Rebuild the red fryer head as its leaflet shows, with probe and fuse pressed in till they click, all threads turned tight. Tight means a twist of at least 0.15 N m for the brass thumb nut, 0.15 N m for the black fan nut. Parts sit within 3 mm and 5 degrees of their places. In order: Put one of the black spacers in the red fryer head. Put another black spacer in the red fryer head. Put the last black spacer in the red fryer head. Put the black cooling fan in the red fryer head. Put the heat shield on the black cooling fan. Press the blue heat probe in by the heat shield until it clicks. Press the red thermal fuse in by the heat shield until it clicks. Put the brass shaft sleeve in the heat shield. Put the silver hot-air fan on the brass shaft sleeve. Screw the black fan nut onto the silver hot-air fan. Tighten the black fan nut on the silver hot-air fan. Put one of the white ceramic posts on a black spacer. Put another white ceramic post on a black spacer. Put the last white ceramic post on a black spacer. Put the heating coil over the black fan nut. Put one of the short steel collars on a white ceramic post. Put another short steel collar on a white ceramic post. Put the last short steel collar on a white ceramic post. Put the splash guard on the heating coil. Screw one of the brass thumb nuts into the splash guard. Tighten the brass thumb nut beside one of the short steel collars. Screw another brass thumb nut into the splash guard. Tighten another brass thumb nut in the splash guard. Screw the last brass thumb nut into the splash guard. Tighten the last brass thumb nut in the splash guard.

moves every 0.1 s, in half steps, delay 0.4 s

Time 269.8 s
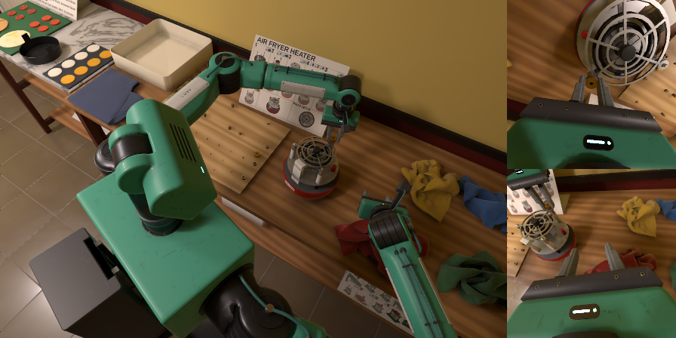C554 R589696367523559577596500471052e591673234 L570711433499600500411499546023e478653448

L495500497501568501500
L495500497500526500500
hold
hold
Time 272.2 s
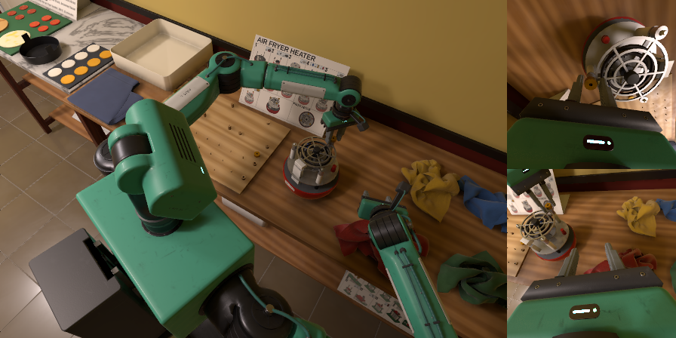C554 R589696367523559577596500471052e591673234 L570711432499600498415499447031e478652448

L496498501500386500500e503494497
L497498500499388499500
L497498500499388499500
L497498500500388500500e506492495
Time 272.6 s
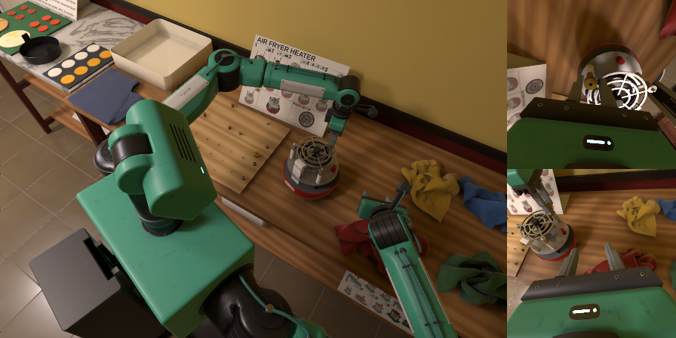C554 R589696367523559577596500471052e591673234 L570711432500600498481499402031e477650448

L497498500500388500500
L497496500501386499500
L496498501501386499500e502492496
L496498501499388499500
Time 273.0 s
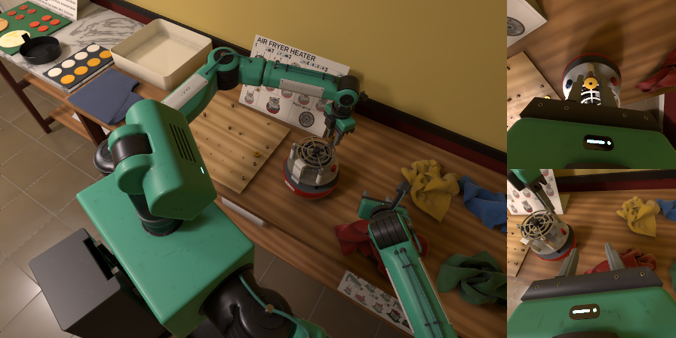C554 R589696367523559577596500471052e591673234 L570711433501600499559498419031e477648448

L497498500499388499500e507492493
L497498500499388499500
L497498500500388500500e508488491
L494498500500386500500
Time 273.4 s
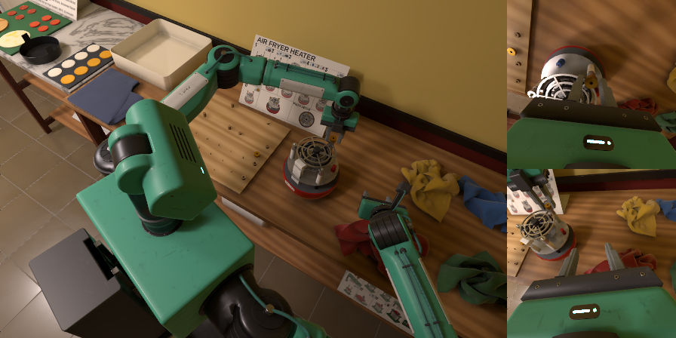C554 R589696367523559577596500471052e591673234 L570711433501600501599499488031e477646448

L496496501501394499500
L497498500501434499500
L497500500500474500500
Le506498495
